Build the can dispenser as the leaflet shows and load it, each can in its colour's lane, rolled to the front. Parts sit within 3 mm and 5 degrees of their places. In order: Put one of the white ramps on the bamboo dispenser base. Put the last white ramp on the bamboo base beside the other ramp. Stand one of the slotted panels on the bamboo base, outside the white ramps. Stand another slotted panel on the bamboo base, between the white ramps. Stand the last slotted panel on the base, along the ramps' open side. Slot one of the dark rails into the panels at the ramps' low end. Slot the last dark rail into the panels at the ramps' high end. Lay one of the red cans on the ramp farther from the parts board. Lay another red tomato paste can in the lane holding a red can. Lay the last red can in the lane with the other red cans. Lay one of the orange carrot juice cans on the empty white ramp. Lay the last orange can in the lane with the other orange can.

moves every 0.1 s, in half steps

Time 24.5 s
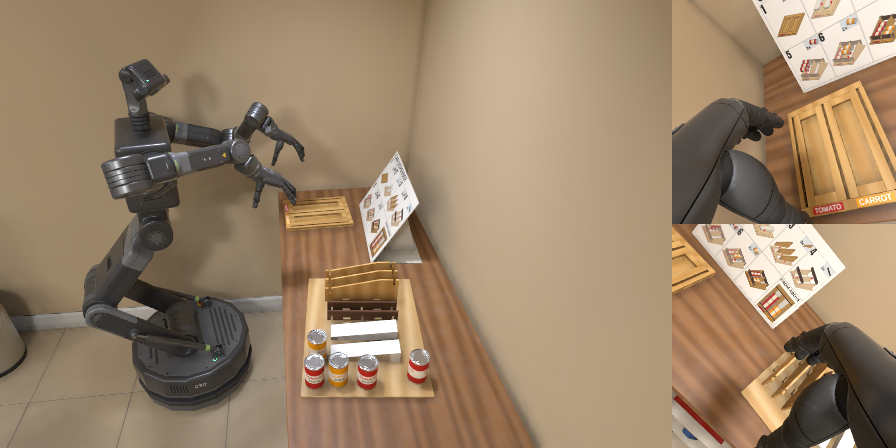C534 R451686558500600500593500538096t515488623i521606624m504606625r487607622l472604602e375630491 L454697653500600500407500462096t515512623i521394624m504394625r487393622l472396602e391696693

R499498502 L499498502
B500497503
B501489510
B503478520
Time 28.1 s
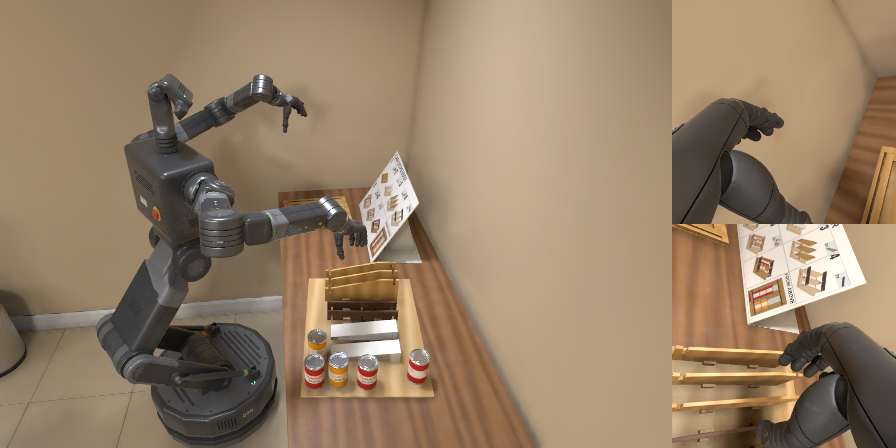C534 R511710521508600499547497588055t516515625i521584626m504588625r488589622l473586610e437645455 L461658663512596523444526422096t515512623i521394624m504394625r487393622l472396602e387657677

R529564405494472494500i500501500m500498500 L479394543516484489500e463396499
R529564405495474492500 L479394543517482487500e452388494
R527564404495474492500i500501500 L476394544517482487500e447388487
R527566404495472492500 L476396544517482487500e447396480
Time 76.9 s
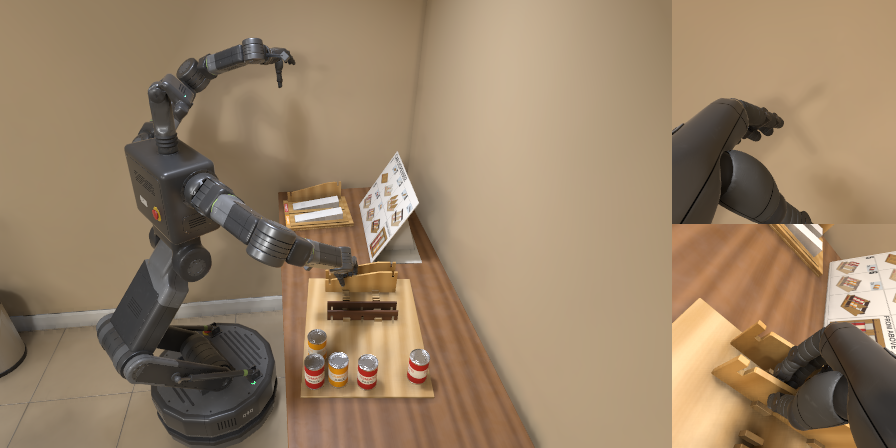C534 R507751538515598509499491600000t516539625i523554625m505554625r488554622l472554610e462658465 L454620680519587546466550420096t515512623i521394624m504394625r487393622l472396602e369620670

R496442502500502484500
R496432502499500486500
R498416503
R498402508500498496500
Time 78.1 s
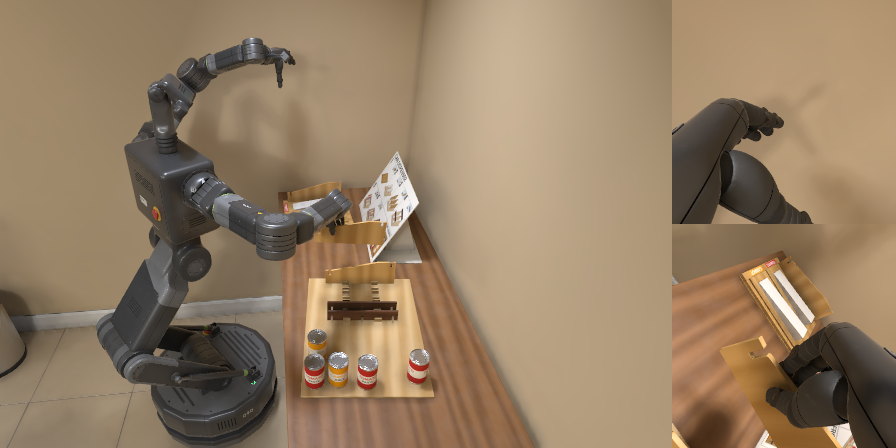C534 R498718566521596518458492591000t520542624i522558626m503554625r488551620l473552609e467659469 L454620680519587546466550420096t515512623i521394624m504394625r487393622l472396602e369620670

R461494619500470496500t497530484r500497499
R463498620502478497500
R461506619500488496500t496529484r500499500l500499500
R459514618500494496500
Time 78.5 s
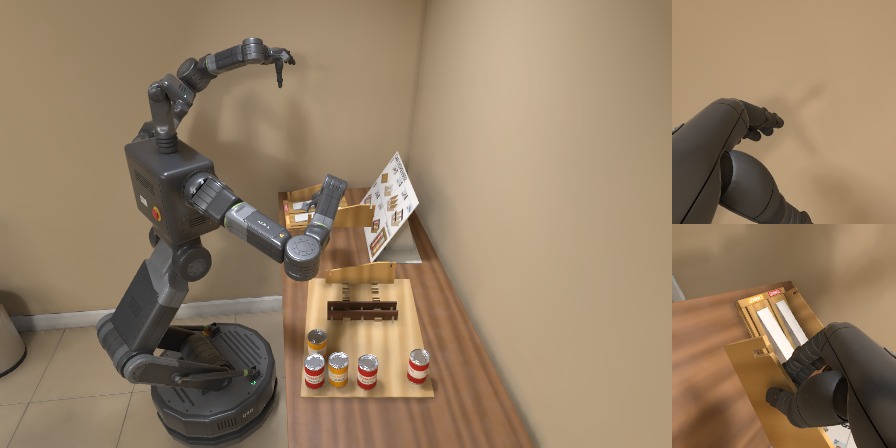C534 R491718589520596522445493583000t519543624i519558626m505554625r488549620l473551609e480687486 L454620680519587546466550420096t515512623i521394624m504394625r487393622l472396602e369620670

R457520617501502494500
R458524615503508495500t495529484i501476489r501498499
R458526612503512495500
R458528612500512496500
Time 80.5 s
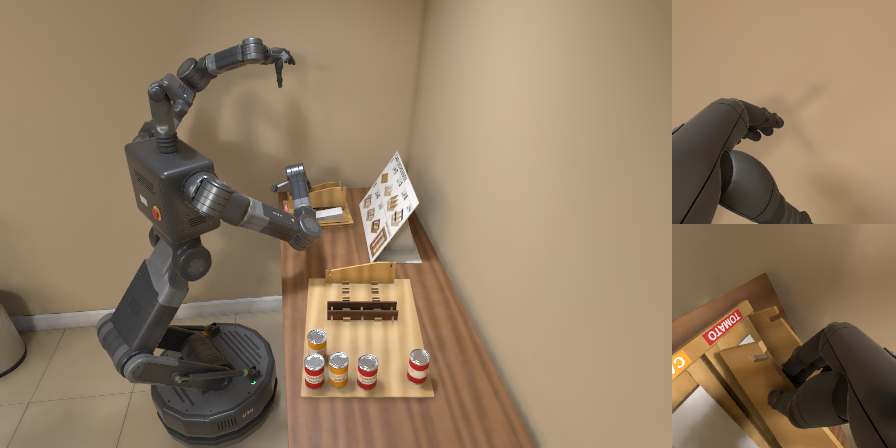C534 R467745661533593517463497593000t516541624i519557626m505554625r488551620l473551609e474716556 L453620680519587546467550420096t515512623i521394624m504394625r487393622l472396602e370620670

R499506497498496492500
R499510497497492486500
R498512499496492484500
R498508499495492485500
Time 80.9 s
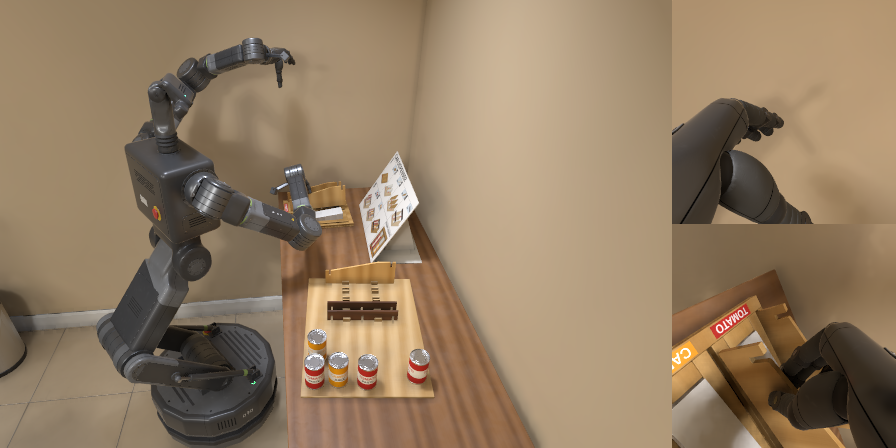C534 R467747660539591516459501591000t516541624i519557625m505554625r488551620l473551609e474716557 L454620680519587546467550420096t515512623i521394624m504394625r487393622l472396602e370620670

hold
hold
Rt493530485m500492496r501496498
hold
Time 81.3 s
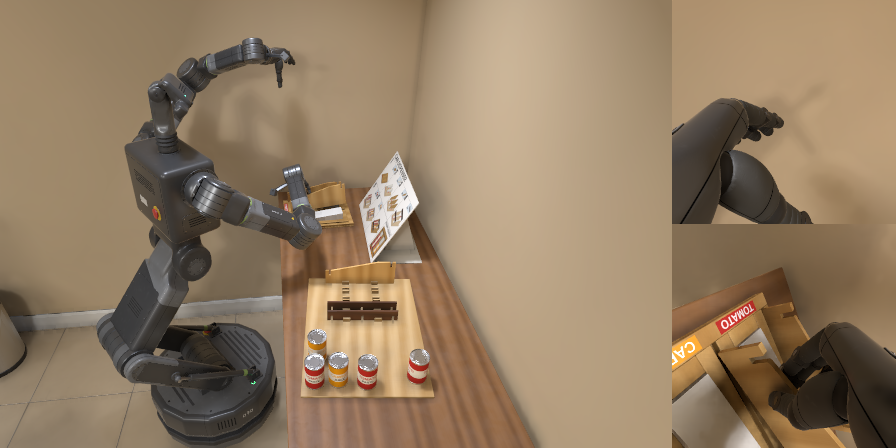C534 R467747660542590516457504590000t515541624i519556625m505554625r488551621l473551609e474715557 L453620680519587546466550420096t515512623i521394624m504394625r487393622l472396602e370620670

hold
hold
R499498497
R498498496
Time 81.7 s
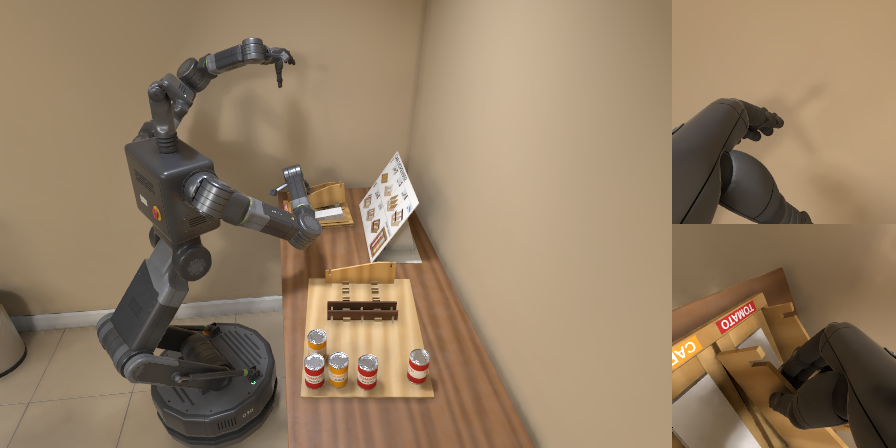C534 R467747660541590515457504590000t514540625i519556625m504554625r488552621l473551609e474715557 L453620680519587546466550420096t515512623i521394624m504394625r487393622l472396602e370620670

Rt494531483i500480490m500493496
hold
Ri499481491
Rt495532483i497486494m501494497
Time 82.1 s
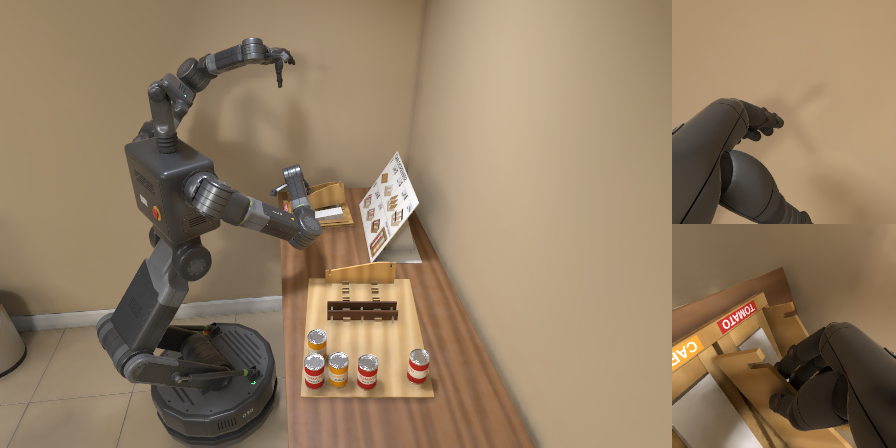C534 R467747660542590515458504590000t513539624i524555625m503554625r488552621l472551609e474716557 L453620680519587546466550420096t515512623i521394624m504394625r487393622l472396602e370620670

hold
R500498500503504499500
R500498500503508499500t497532484i497484493r500495497
R499496502504510498500
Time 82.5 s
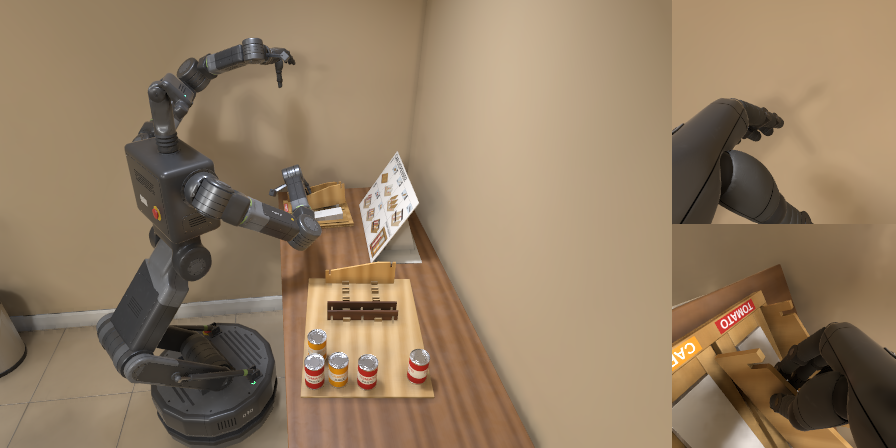C534 R467747660542589515461503592000t513540624i524555625m504554625r488553621l472551609e474716557 L454620680519587546466550420096t515512623i521394624m504394625r487393622l472396602e370620670

R499496502504510498500
R497496501505510499500
R497496501505510499500
R499496502504510498500t498532484i496485493l502499499
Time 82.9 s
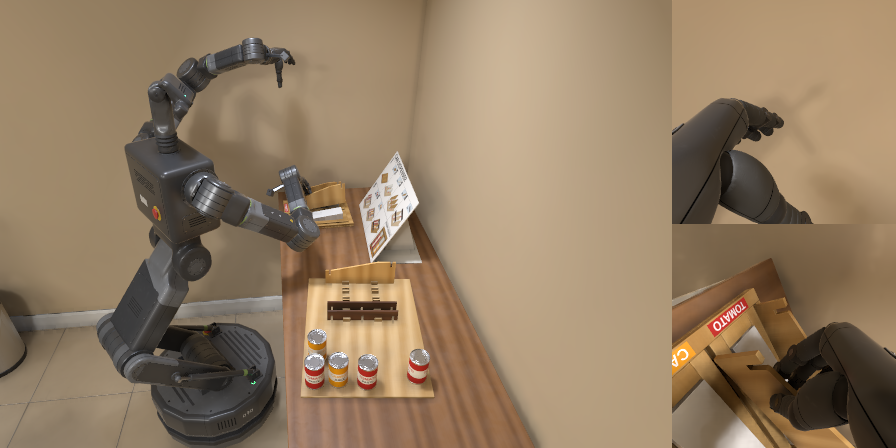C534 R467747661544589515467501594000t513539624i524555625m504554625r488553621l472552609e473718557 L453620680519587546466550420096t515512623i521394624m504394625r487393622l472396602e370620670

R500498500504510498500
R500504500e499502502
R497508498501504498500
R496508495t499532485i497484493r501494497
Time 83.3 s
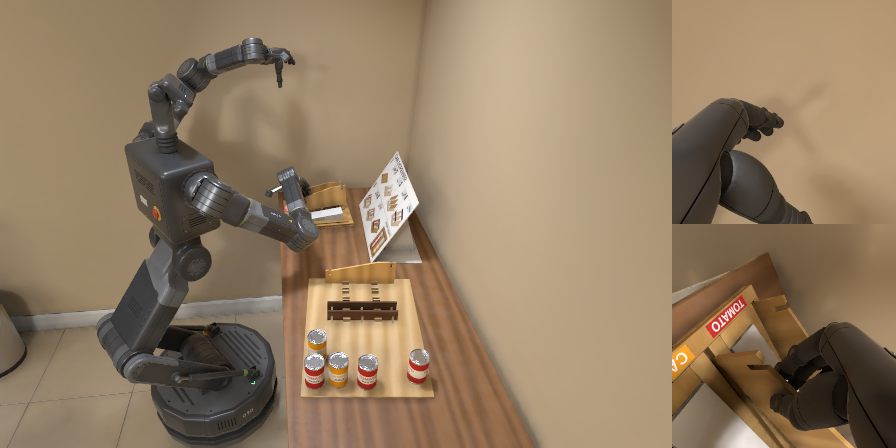C534 R467748661545588514471500596000t513539624i523555625m504554625r488553620l473551609e472718557 L453620680519587546466550420096t515512623i521394624m504394625r487393622l472396602e370620670

R494506491
R494504494500500500500
R494506499499500502500t500532484l499500500
R495508501499500506500
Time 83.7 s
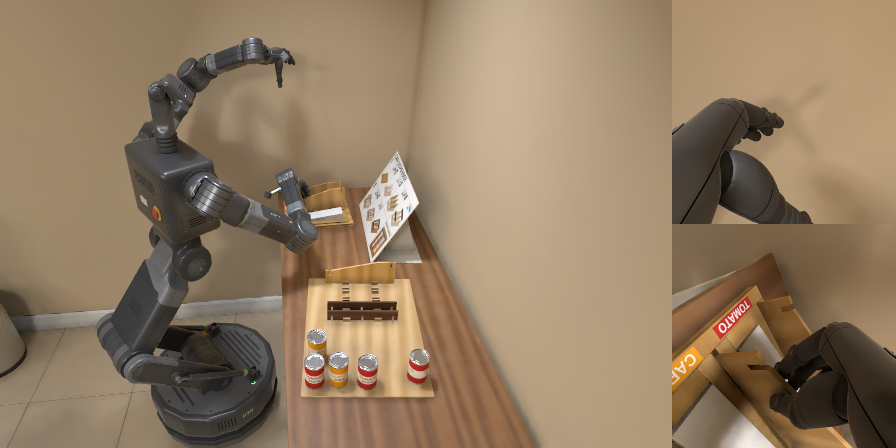C534 R466750660545588513471500596000t513540625i524555625m504554625r488553620l473551608e471719557 L453620680519587546467550420096t515512623i521394624m504394625r487393622l472396602e370620670

R496508500499500509500
R499506497499500509500
R503506499499498509500t502532484i496483492l501499500
R505504499499498509500
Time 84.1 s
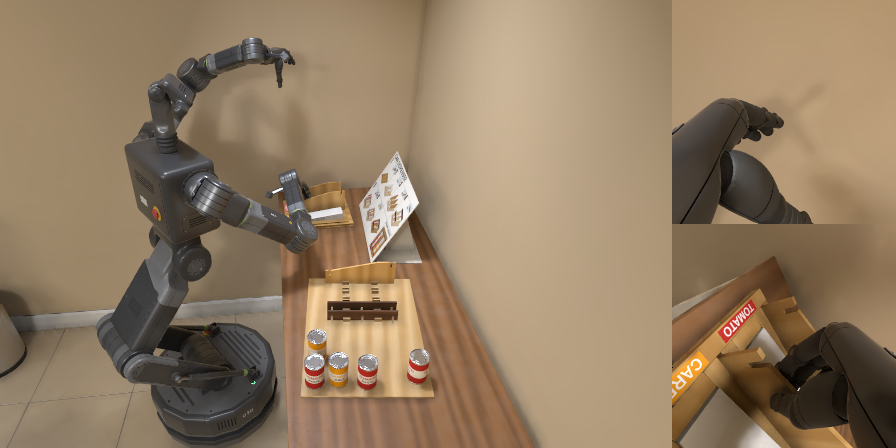C534 R466752660539591513471499596000t513540625i523556625m504554625r488552620l473552609e471720556 L453620680519587546467550420096t515512623i521394624m504394625r487393622l472396602e370620670

R507502500498500508500
Ri497481491l500499500
hold
hold
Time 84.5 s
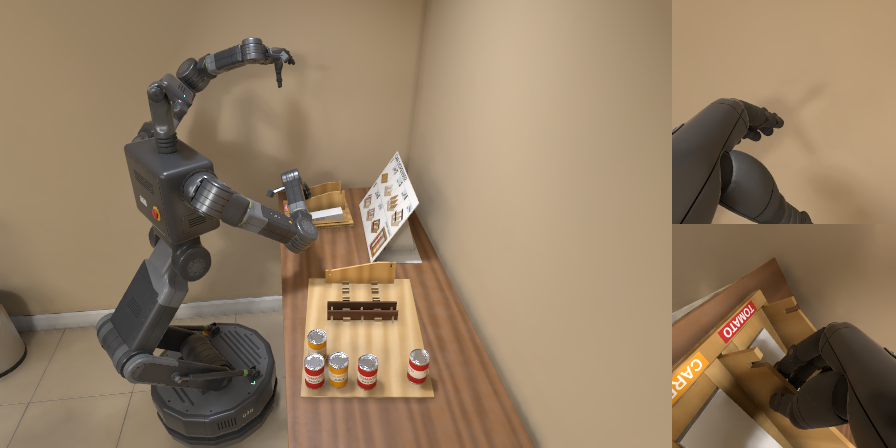C534 R466752660536592512471499596000t514540625i525555625m504554625r488552620l473551609e471719557 L453620680519587546467550420096t515512623i521394624m504394625r487393622l472396602e370620670

R505500499502500501500t503532484i495482492
hold
hold
R504500500i503480490r501494497
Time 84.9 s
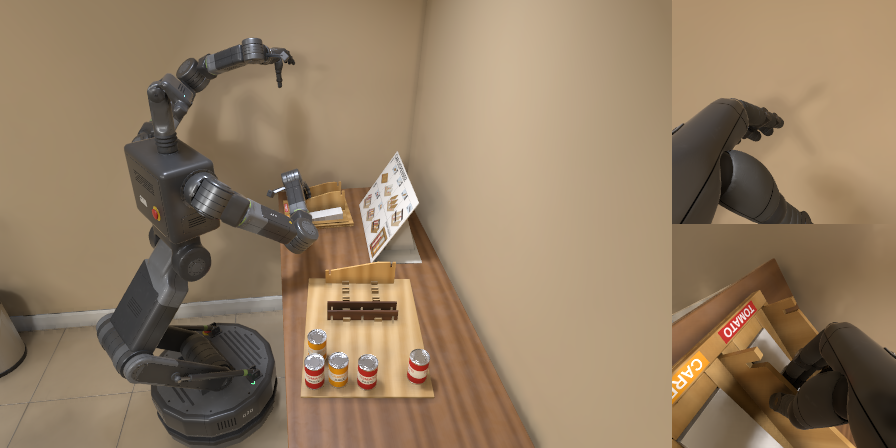C534 R466752660536593513470498596000t514540625i516555625m504554625r488552620l473551609e472719556 L453620680519587546467550420096t515512623i521394624m504394625r487393622l472396602e370620670

R504494500
R504480500
R503468499i500481491r501495497l499500500
R500458500
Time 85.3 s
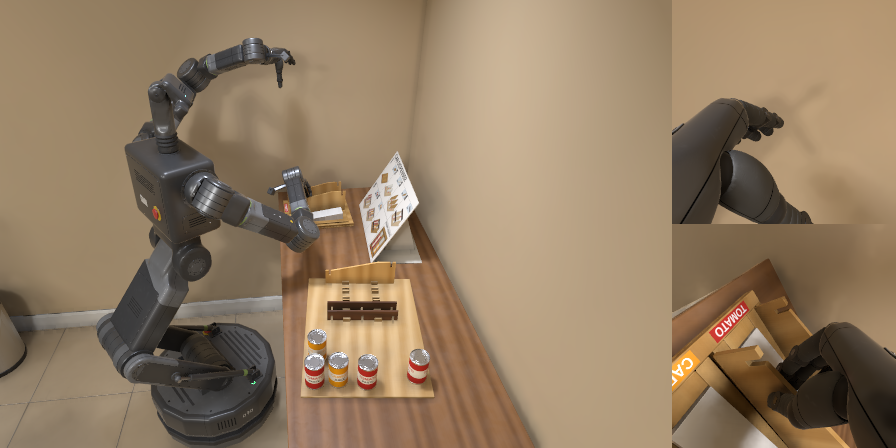C534 R467748660536593512471498596000t517539625i524555625m504554625r488552620l472551609e472718557 L454620680519587546466550420096t515512623i521394624m504394625r487393622l472396602e370620670

R498466499500500496500i498482492l501500500
R497476498503500488500t497533484i494485494m500495498r500496498l501500500
R497488498501500482500
R498494499501500482500i494484493
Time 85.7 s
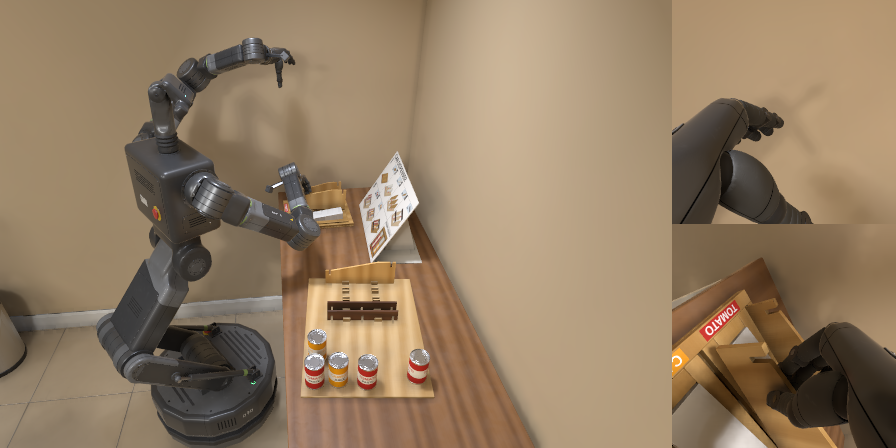C534 R467744660543589513471500596000t517541625i521557626m504554625r488552619l473551609e473717558 L453620680519587546467550420096t515512623i521394624m504394625r487393622l472396602e370620670

R498496499501500487500t498530484i497480490
R498498499502500492500t498529485i499478490m501494497
hold
Rt499532484i495485493r501494497
